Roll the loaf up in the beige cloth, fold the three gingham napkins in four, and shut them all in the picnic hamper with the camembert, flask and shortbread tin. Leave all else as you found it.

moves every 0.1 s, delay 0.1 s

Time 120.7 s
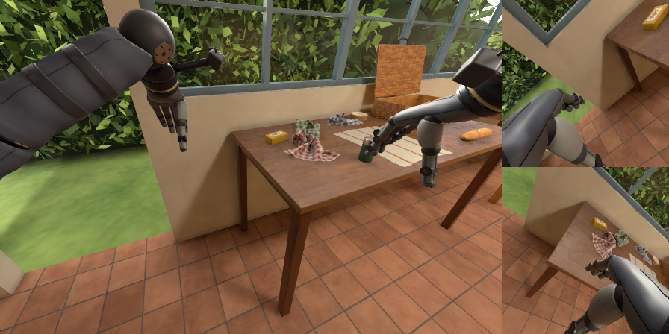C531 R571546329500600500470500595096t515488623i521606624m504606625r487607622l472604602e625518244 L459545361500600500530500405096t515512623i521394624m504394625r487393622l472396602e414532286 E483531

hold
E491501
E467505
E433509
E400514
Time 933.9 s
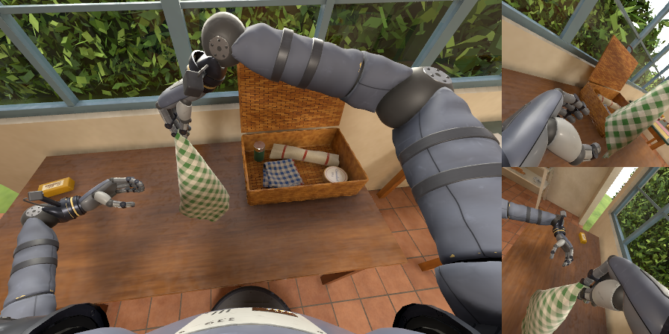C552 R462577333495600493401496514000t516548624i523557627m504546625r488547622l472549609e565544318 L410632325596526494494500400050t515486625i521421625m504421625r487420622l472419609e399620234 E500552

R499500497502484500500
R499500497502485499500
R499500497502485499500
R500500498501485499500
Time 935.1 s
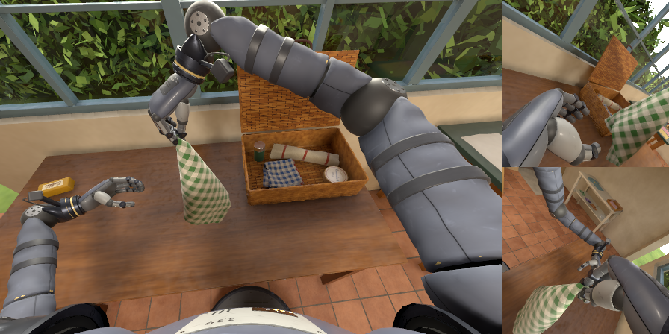C552 R461577330499600499413499451000t516548624i523557627m504546625r488547622l472549609e552549318 L411631325596526494494500400050t515486625i521421625m504421625r487420622l472419609e399620234 E500552

R500500500500498500500
hold
hold
hold
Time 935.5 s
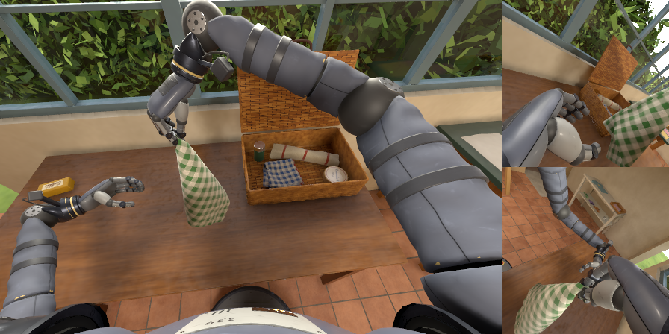C552 R461577330500600500415500447000t516549624i523557627m504546625r488547622l472549609e551548318 L410631325596526494494500400050t515486625i521421625m504421625r487420622l472419609e399620234 E500552

hold
hold
hold
hold
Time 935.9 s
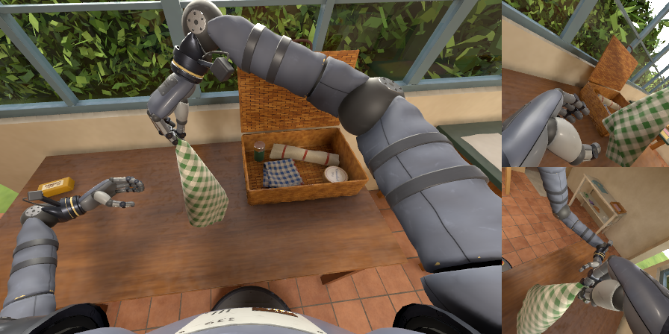C552 R461577330500600500415500447000t516549624i523557627m504546625r488547622l472549609e551548318 L410631325596526494494500400050t515486625i521421625m504421625r487420622l472419609e399620234 E500552

hold
hold
hold
hold
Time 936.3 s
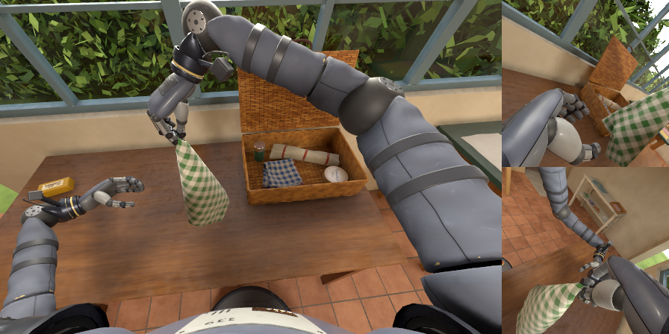C552 R461577330500600500415500447000t516549624i523557627m504546625r488547622l472549609e551548318 L410631325596526494494500400050t515486625i521421625m504421625r487420622l472419609e399620234 E500552

hold
hold
hold
hold
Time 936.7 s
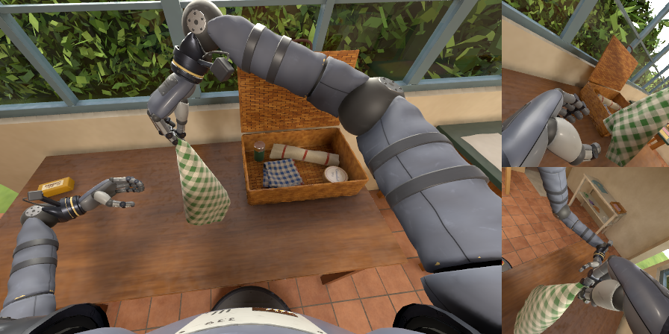C552 R461577330500600500415500447000t516549624i523557627m504546625r488547622l472549609e551548318 L410631325596526494494500400050t515486625i521421625m504421625r487420622l472419609e399620234 E500552

hold
hold
hold
hold
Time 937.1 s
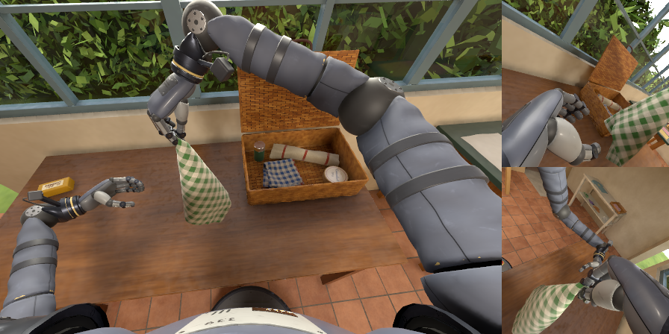C552 R461577330500600500415500447000t516549624i523557627m504546625r488547622l472549609e551548318 L410631325596526494494500400050t515486625i521421625m504421625r487420622l472419609e399620234 E500552

hold
hold
hold
hold
